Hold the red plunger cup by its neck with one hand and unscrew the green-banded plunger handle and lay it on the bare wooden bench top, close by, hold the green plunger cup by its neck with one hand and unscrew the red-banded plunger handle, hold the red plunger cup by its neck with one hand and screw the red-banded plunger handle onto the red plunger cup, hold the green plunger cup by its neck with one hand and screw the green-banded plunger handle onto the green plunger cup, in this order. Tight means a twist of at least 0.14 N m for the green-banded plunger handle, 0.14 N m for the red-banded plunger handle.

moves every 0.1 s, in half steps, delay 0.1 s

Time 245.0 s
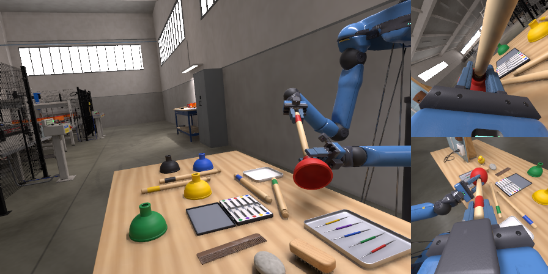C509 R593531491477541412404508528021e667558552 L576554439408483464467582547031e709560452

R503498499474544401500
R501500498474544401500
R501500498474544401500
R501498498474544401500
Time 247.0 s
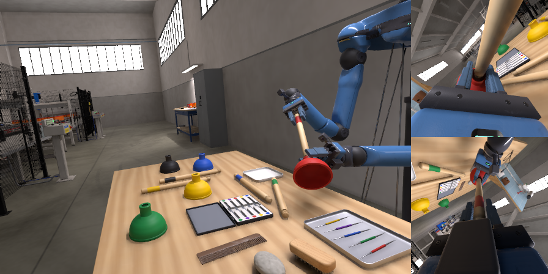C509 R593531491477541412579455459031e667558551 L576554439408484464467582547031e710560451

R499498502501496507500
R499498502510480541500
R500500500520464578500
R500500500525456596500
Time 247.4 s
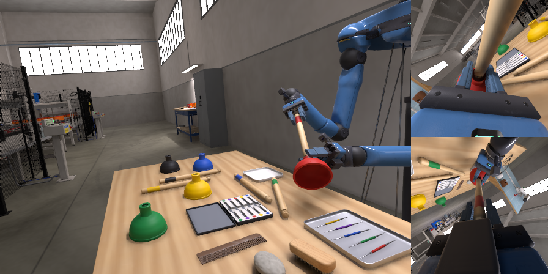C509 R593531491478541411587467463031e666558551 L576554439408484464467582547031e710560451

R500498500524454598500 L500498500497500501500
R502498501524454598500
R502500501526454599500 L500498500500500500500
R500500500526454599500
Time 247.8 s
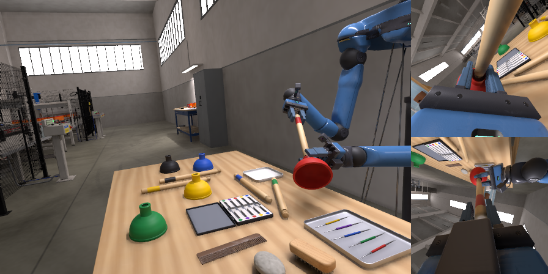C509 R593531491478541412591541496031e666558551 L576554439408483464467582546031e709560451

R500498500524454598500
R500500500524454598500
R500500500526454599500
R503500499526454599500
